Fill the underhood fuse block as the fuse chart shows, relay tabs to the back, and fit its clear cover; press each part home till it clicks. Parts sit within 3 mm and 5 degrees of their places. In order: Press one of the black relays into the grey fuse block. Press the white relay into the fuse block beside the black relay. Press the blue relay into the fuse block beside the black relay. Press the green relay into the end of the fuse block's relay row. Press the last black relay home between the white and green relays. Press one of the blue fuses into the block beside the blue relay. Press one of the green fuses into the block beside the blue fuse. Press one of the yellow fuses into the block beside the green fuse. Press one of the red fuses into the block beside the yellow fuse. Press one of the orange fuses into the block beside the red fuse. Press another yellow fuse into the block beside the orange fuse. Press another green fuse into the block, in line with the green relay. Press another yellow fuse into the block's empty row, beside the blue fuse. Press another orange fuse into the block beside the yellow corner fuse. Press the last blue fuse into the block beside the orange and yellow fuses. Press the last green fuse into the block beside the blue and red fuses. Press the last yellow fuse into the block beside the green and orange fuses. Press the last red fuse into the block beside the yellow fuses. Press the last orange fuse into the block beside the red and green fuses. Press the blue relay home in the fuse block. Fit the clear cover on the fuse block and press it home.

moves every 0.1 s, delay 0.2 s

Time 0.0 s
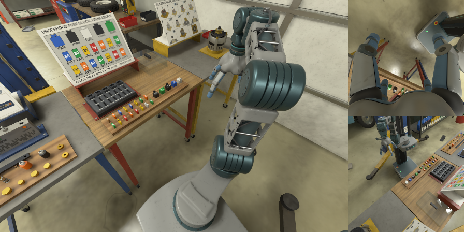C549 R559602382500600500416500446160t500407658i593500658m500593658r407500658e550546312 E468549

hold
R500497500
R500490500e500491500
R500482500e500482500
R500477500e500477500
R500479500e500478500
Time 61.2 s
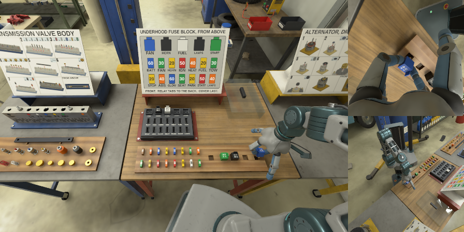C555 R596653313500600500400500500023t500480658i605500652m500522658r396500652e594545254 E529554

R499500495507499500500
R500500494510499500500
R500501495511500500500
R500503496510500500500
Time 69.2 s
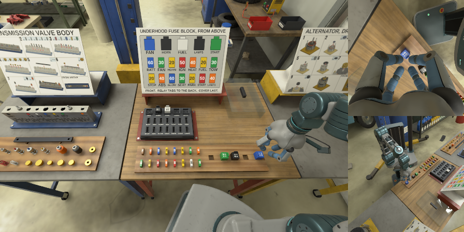C555 R596636310500600500400500498027t500476657i523500656m500522656r478500656e594544243 E529554

R500503500r499500500
R500504500
R500504500
R500504500
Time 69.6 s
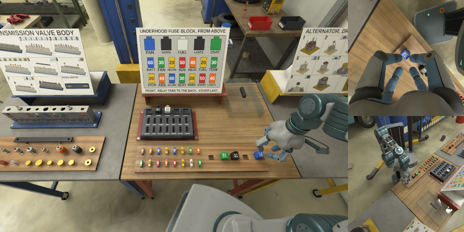C555 R596637310500600500400500498033t500474658i525500657m500526658r474500658e594544243 E529554

R500504500
R500505500
R500505500
R500505500
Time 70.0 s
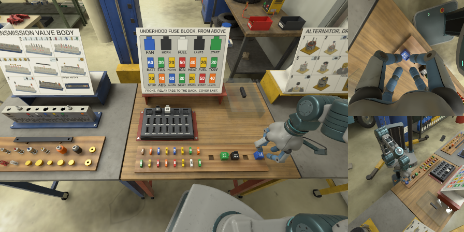C555 R596639310500600500400500498033t500474658i525500657m500526658r474500658e594544244 E529554

R500504500
R500504500
R500504500
R500504500
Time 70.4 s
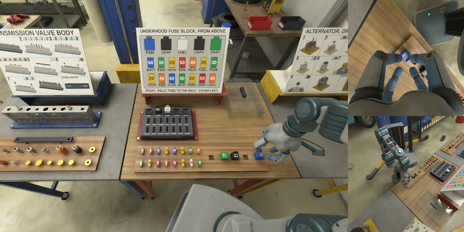C555 R596641310500600500400500498033t500474658i525500657m500526658r474500658e594544245 E529554

R500503500
R500502500
R500502500
R500502500
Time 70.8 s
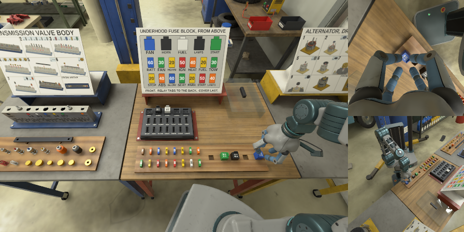C555 R596643310500600500400500498033t500474658i525500657m500526658r474500658e594544246 E529554

R500502500
R500502500
R500502500
R500502500
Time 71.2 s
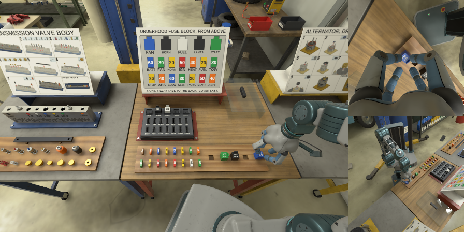C555 R596644310500600500400500498033t500474658i525500657m500526658r474500658e594544246 E529554

hold
R500501499
hold
R500501500
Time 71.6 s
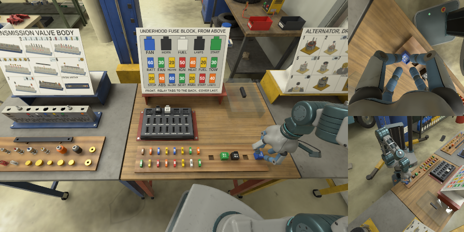C555 R596644310500600500400500498033t500474658i525500657m500526658r474500658e594544247 E529554

hold
hold
hold
hold
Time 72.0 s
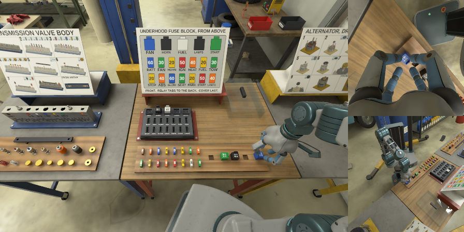C555 R596645310500600500400500498033t500474658i525500657m500526658r474500658e594544247 E529554

R500501500
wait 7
R500501500
hold
hold
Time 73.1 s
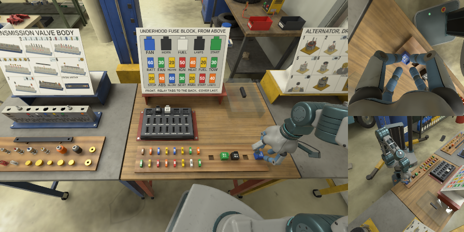C555 R596645310500600500400500498033t500474658i525500657m500526658r474500658e594544247 E529554

hold
R500512501
R500523502
R500523502
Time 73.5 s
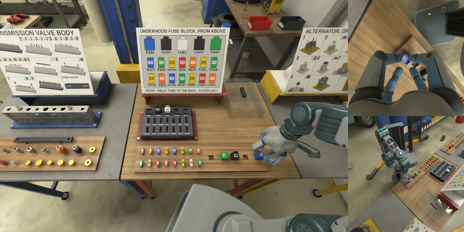C555 R596646310500600500400500498033t500474658i525500657m500526658r474500658e594544247 E529554

R500515500
R501507499
R501503500
hold
